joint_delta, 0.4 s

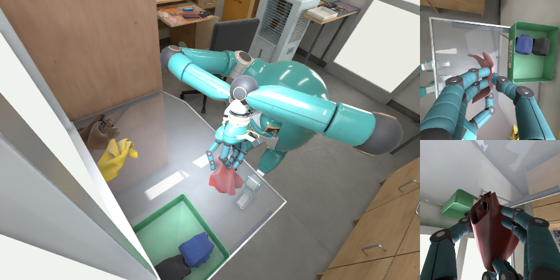R joints 123 52 -75 127 61 -71 -24, 482 50 972, 56 41 -72, -67 74 -10, 40, tips 0 -29 145, 12 28 147, -12 28 147. L joints 152 50 -97 98 -70 95 68, 492 83 1050, 22 26 -94, 97 -12 19, 0, tips 0 8 146, 12 -8 146, -12 -7 147. Torso joints 378. Base. Camera 814 228 1574, -50 -38 -78, -71 69 12

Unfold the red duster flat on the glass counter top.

R501505502503504500498499t500500500i500499500m500499500 Lt500475485i500517492m500520490 B500500500
